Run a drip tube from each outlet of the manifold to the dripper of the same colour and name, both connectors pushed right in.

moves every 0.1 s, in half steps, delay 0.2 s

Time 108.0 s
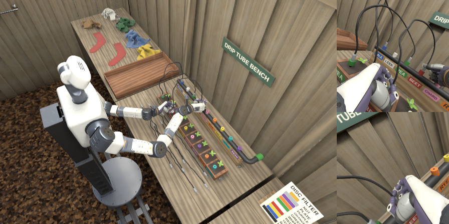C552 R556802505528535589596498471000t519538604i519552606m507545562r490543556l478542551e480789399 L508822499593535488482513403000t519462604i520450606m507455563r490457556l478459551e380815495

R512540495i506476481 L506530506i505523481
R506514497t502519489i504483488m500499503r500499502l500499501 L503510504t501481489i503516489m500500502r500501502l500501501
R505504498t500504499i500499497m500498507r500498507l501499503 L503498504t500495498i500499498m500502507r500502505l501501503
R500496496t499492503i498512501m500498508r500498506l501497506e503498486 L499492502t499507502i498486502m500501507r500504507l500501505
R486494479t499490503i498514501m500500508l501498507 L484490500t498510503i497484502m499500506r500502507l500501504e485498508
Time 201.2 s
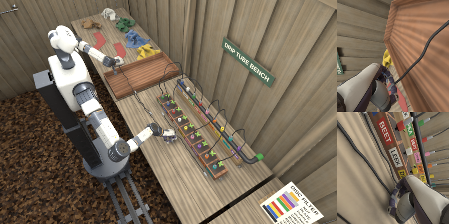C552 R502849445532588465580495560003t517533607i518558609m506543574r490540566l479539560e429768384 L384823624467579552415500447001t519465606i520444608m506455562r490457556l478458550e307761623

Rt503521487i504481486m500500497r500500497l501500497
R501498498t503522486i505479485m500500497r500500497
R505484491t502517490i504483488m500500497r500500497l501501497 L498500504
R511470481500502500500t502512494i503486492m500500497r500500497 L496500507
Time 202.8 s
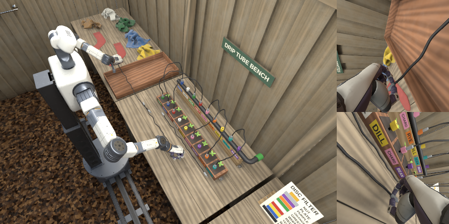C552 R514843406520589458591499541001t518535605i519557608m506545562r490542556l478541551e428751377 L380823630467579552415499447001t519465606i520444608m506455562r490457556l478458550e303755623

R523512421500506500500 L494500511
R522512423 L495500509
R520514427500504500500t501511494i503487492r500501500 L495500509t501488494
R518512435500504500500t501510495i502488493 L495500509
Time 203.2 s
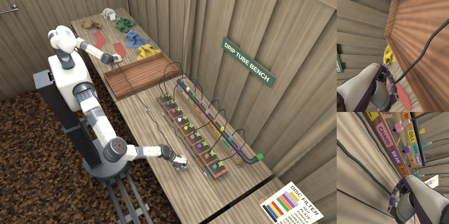C552 R519845390517588456593500537001t518535605i519557608m506545562r490542556l478541551e428750377 L379823633467579552415500447001t519465606i520444608m506455562r490457556l478458550e301753623

R514510446500504500500 L496500507
R511508460 L497500505
R507502479 L498500504
hold
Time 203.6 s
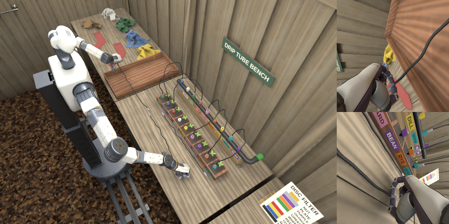C552 R522847377516588456594500534000t516535605i526555607m506545562r490543556l478541550e429752378 L378823634467579552415500447001t519465606i520444608m506455562r490457556l478458550e300752623

hold
R500500500t505510495i495490492
hold
Rt503505497i497493495
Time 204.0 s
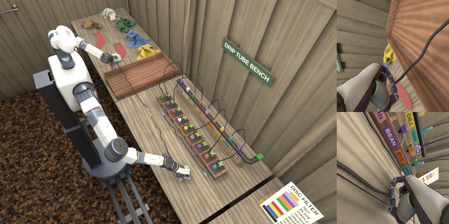C552 R522847375516588456594500534000t516536605i526555607m506545562r490543556l478541550e429753378 L378823635467579552415500447001t519465606i520444608m506455562r490457556l478458550e300751623

Rt498501499i506496498
Rt497499500i509499500
Rt497496499i506501499
Rt499492500i503507499m500499502r500499502l500499501
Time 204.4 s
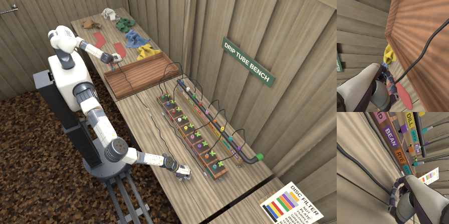C552 R522848375516588456594500534001t517535605i524557608m506545562r490543556l478541550e429753378 L378823635467579552415500447001t519465606i520444608m506455562r490457556l478458550e300751623

Rt501492501i496510500m500499506r500497503l500498505
Rt502497501i494507501r500498506l500499504
Ri492503501m500500506r500500505l501498504
Rt501502500m500500505r500500503l501499504
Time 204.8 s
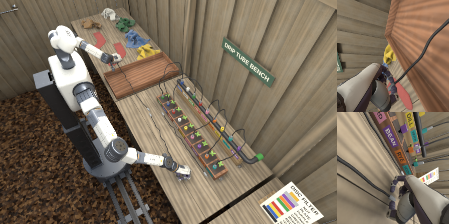C552 R522848375516588456594500534013t516527606i526565608m506544566r490541558l478540553e429753378 L378823635467579552415500447001t519465606i520444608m506455562r490457556l478458550e300751623

R500498500i496500500m500499505r500500502l501500504
R500486500r500500502
R500462500r500500502l500500502
R493448512m500500501r500500502
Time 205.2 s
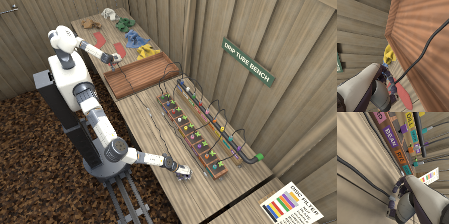C552 R522847375516588456594500534012t517528606i519566608m506544573r490541563l479539558e429752378 L378823635467579552415500447001t519465606i520444608m506455562r490457556l478458550e300751623

R479448541500498500500
R465464567500496500500r500499501
R457480586501494498500
R454494596501494498500
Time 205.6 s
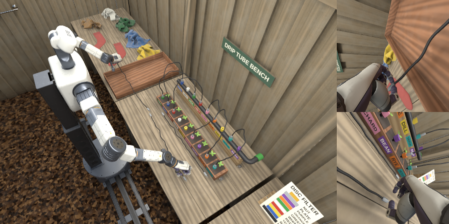C552 R520838380517588456594500535011t517529606i518566608m506543574r490541565l478539560e428744375 L378823635467579552415500447001t519465606i520444608m506455562r490457556l478458550e300751623

R453500597500494500500
R453502597500494500500
R453502597502494501500
R453500597502494501500
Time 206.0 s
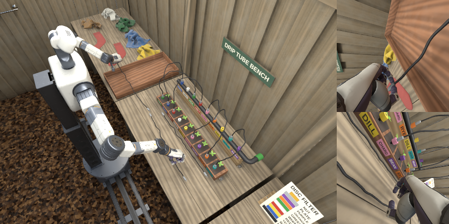C552 R510836400519588457592499539011t517529606i518566608m506543574r490540566l478539560e428739374 L378823635467579552415500447001t519465606i520444608m506455562r490457556l478458550e300751623

R453498597501494498500
R452500599501494498500
R453500597500494500500e508544514
R453500597500494500500e510552519
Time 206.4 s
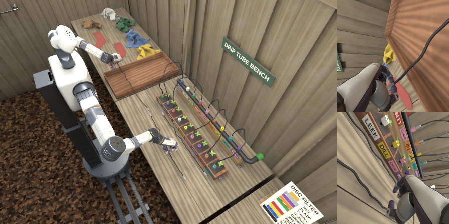C552 R500836421522588458590498543011t517529606i518566608m506543574r490540566l478539560e428743375 L378823635467579552415500447001t519465606i520444608m506455562r490457556l478458550e300751623

R455500598500494500500
R452502599500494500500
R454498596501494498500
R451500596501494498500
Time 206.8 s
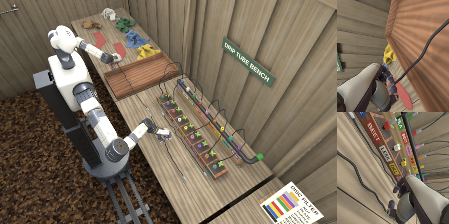C552 R491836441524588459588498547011t517529606i518566608m506543574r490540566l478539560e429755379 L378823635467579552415500447001t519465606i520444608m506455562r490457556l478458550e300751623

R453500597500494500500
R453500597500494500500
R453500597500494500500
R452500599501494498500e507572570
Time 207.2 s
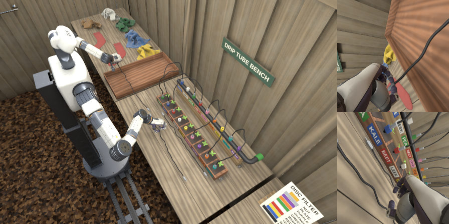C552 R481835461526588461586497551011t517529606i518566608m506543574r490540566l478539560e430770387 L378823635467579552415500447001t519465606i520444608m506455562r490457556l478458550e300751623

R453500597501494498500e509564576
R453498597501494498500
R453500597500494500500
R452500599500494500500
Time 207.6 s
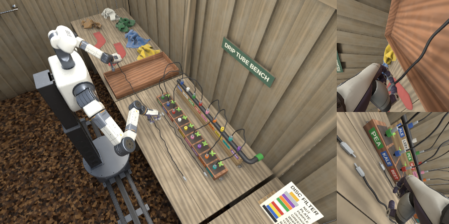C552 R471835482529588462584496554011t517529606i518566608m506543574r490540566l478539560e432786401 L378823635467579552415500447001t519465606i520444608m506455562r490457556l478458550e300751623

R453500597500494500500
R454500591502494501500e497538588
R459500582503494499500e497528580
R465498572501496498500e495522571 Lt500488494
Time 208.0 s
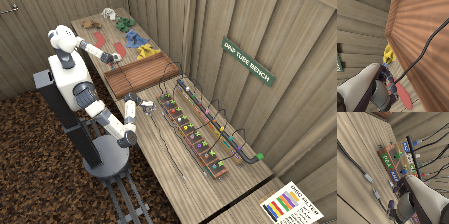C552 R461835502530588464582496558011t517529606i518566608m506543574r490540566l478539560e431798420 L378823635467579552415500447001t519465606i520444608m506455562r490457556l478458550e300751623

R473500558500496500500
R480500539
R492500518
hold
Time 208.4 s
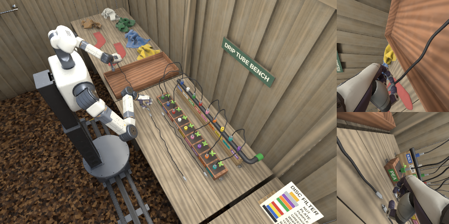C552 R455835516532588465580495560011t517529606i518566608m506543574r490540566l478539560e430803435 L378823635467579552415500447001t519465606i520444608m506455562r490457556l478458550e300751623

hold
hold
R500524500500496500500
R502546501500492500500
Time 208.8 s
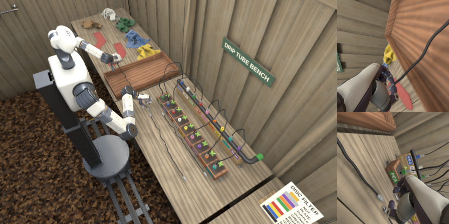C552 R454835517532588465580495560011t517529606i518566608m506543574r490540566l478539560e429803437 L378823635467579552415500447001t519465606i520443608m506455562r490457556l478458550e300751623

R503556499500492500500
R503550499
R500542500500498500500
R499530502
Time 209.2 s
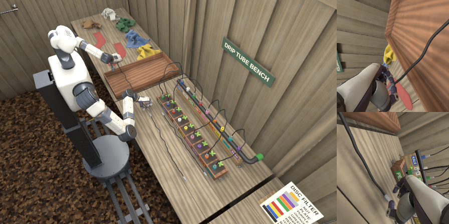C552 R455844517533588467577495564011t517529606i518566608m506543574r490540566l478539560e428804435 L378823635467579552415500447001t519465606i520443608m506455562r490457556l478458550e300751623

R499514502
R500504500
hold
Ri499499500
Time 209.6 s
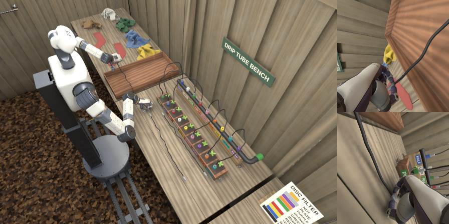C552 R455849518533588467577495564011t517529606i518566608m506543574r490540566l478539560e426805435 L378823635467579552415500447001t519465606i520443608m506455562r490457556l478458550e300751623

Rt501504501i500495500
R501502498
Ri501495500
Rt501502500i501495500
Rt500502500i500495500
Rt500502500i500495500
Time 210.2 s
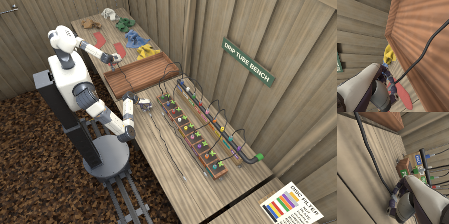C552 R454849517533588467577495564006t517532606i518561608m506543574r490540566l478539560e426805434 L377823635467579552415500447001t519465606i520443608m506455562r490457556l478458550e300751623

Rt501503498i501496498
Rt502514492i503487491m500500497r500501498l501501498
Rt503523485i505479483r500500497
R501502498t504525483i506476481m500500497r500500497l501500497
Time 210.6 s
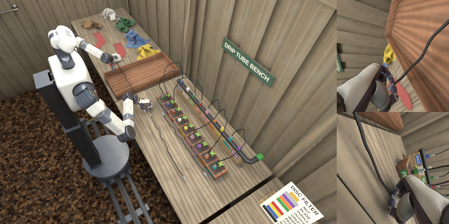C552 R455849518533588467577495564002t517533606i518558608m506543574r490540566l478539560e426805434 L378823635467579552415500447001t519465606i520443608m506455562r490457556l478458550e300751623

Rt504527482i506475481m500500497r500500497l500500497
R501498498m500500497r500500497 L503498499
R500482500i506474480m500500497r500500497l500500498e512494500 L510496490494500494500
R502460501503500499500t503524483i506475481m500500497r500500497l501501498 L523492479489500487500
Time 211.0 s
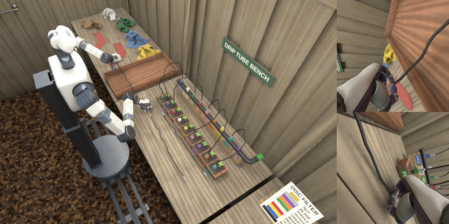C552 R455849517533588467577495564001t518535606i519558608m506544570r490540562l479539556e426805434 L378823635467579552415500447001t519465606i520443608m506455562r490457556l478458550e300751623

R507436495509502500500t502521486i505478484m500500497l501501498 L536494467483500477500
R516422484519504503500t501517489i504481488m500500497r500501497l500501498 L546496459476502469500
R531414465533508507500t501513492i503485491m500500497l500500498 L553496449470500463500
R542416453545510509500t501512492i503486491m500500497r500501498l500500498 L558492445468500459500
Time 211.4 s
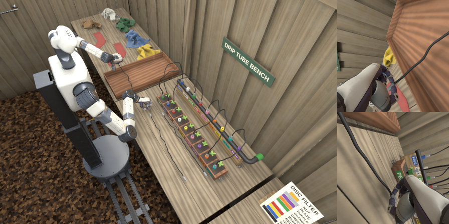C552 R455841517533589469577494564001t518535607i518557608m507544566r490540559l479540554e429803433 L382822631474585546416503447001t519465606i520443608m506455562r490457556l478458550e300752623

R542426453552512508500m500501498l500501498e503456399 L557484442467498457500
R535436462552514508500 L555474446468496455500
R527446472552514508500t501512494i503487492r499502499 L552468447468496455500
R523456479552514508500 L550466447469496453500
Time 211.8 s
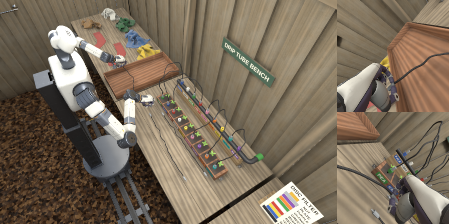C552 R462825510527596494582480554001t518535606i518557608m507544563r491541556l479541551e430796416 L395821619500597526418515444001t518465606i520444608m506455562r490457556l478458550e300752623

R519462483552514508500t501513493i503486491 L550464447468494455500
R517462486552514508500t501512494i503487492 L549466445468492455500
R513464493551516510500 L550468443470488456500e516536495
R509468500551518510500e461506476 L549470440470486456500e521550491
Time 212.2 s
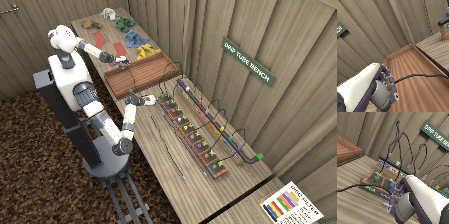C552 R467815506522593528588469536001t518535606i518557608m507545563r490543556l478542550e426790401 L407814607532595504428527437001t518465606i520444608m506455562r490457556l478458550e300753622

R506470506551518510500 L550470443469486458500e519562486
R502470508551520510500 L546472446469486458500
R495472518549522511500 L541472447468482459500
R487474527544522511500 L532474451469480465500t501486492i501514491
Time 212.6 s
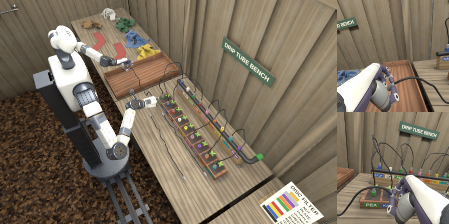C552 R469807507521579558593466513001t518535606i518557608m507545563r490543556l478542550e418791395 L418807594560580489443532424001t518465606i520443608m506455562r490457556l478458550e303763620

R484476530538520510500 L524478461473482471500t501488493i501513492
R485482528531516506500 L518482471479484477500
R490490518519510503500 L510490482487490486500t502488494
L504496493
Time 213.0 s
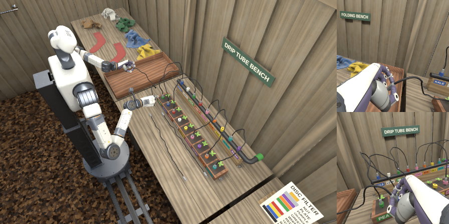C552 R467800512525559577596473489001t518535606i518557608m507545563r490543556l478542550e405802403 L426800584579558483462527412001t518465606i520443608m506455562r490457556l478458550e308779613

hold
hold
R500500500
hold
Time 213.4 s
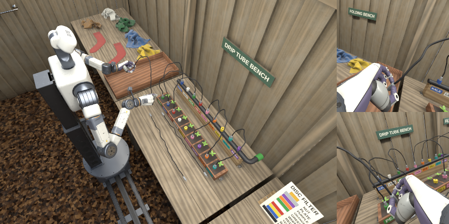C552 R466799515528552580595476482001t518535606i518557608m507545563r490543556l478542550e400806407 L427799582584552484467524409001t518465606i520443608m506455562r490457556l478458550e309784610

B500498500
B500491500
B500480500
B501467501
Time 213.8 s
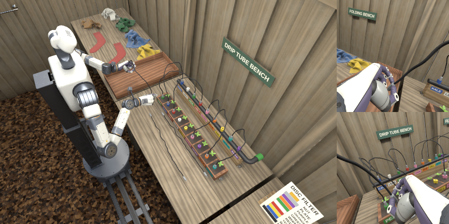C552 R466799515528553580595476482001t518535606i518557608m507545563r490543556l478542550e400806407 L427799582584552484467524409001t518465606i520443608m506455562r490457556l478458550e309784610

B501456501
B501447501
B501440501
B501435502
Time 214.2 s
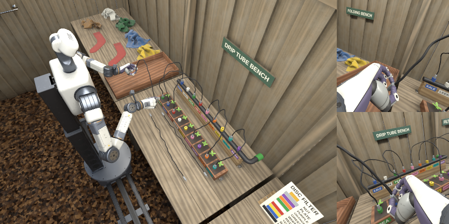C552 R472799505528553580595476482001t518535606i518557608m507545563r490543556l478542550e406806396 L433799572584552484467524409001t518465606i520443608m506455562r490457556l478458550e315783600

B501433502
B501432502
B500435501
B500439501
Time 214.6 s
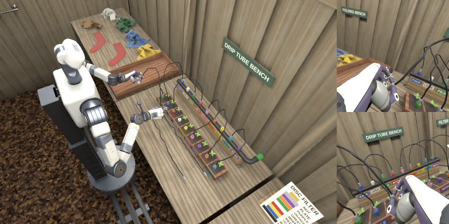C552 R485799482528553580596476483001t518535606i518557608m507545563r490543556l478542550e420806374 L446799549584553484468524408001t518465606i520443608m506455562r490457556l478458550e328783577

B501446501
B501454502
B500465501
B500476501
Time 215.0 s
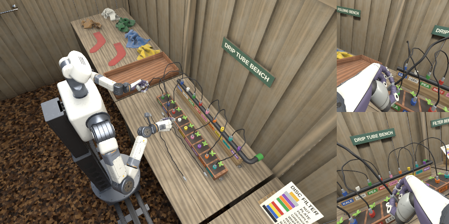C552 R498799459527552581596476483001t518535606i518557608m507545563r490543556l478542550e433806351 L459799526584553485468524408001t518465606i520443608m506455562r490457556l478458550e340784554

B500488500
hold
hold
Rt500511495i503486491
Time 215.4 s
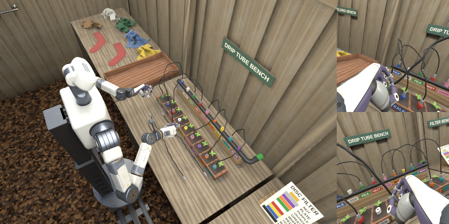C552 R504799450527552581596476484001t518535606i518557608m507545563r490543556l478542550e439806342 L465799516584553485468524408001t518465606i520443608m506455562r490457556l478458550e345784544

hold
hold
hold
hold
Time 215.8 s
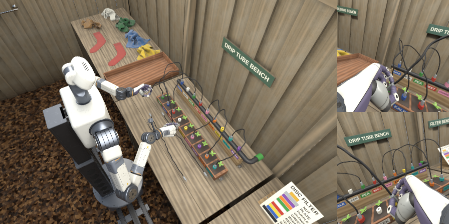C552 R504799451527553581596476484001t517535606i519557608m507545563r490543556l478542550e439806342 L464799518584553485468524408001t518465606i520443608m506455562r490457556l478458550e345783544

hold
hold
hold
hold
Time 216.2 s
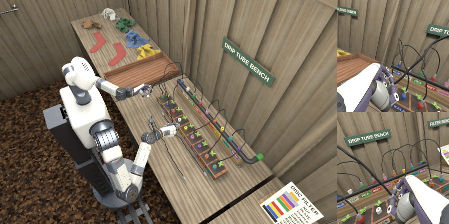C552 R504799451527553581596476483001t517535606i519557608m507545563r490543556l478542550e439806342 L464799517584553485468524408001t518465606i520443608m506455562r490457556l478458550e345783544

R501504507502502501500 L512472502495498501500
R501506514504506505500 L526444508489494503500
R503508520506508506500 L537422512486492504500t502487493i502514490
R503510523508510507500 L541414512484492504500t502488494i501513492e576496516
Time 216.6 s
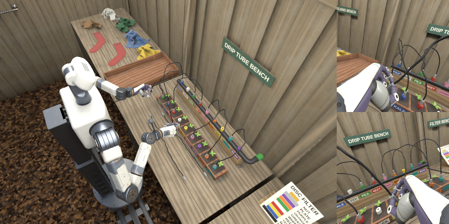C552 R504799451527552581596476483001t517535606i519557608m507545563r490543556l478542550e438806342 L465797517584553484469522408001t518465606i520443608m506455562r490457556l478458550e346784545

R503512523508510507500 L544406511483492506500e589490518
R502512524507510508500 L546404512484492504500e596488513
R501512526508512509500 L554408515483492502500e600488506
R502512529509512508500 L561418518485494498500t502487493i501514490e594486501
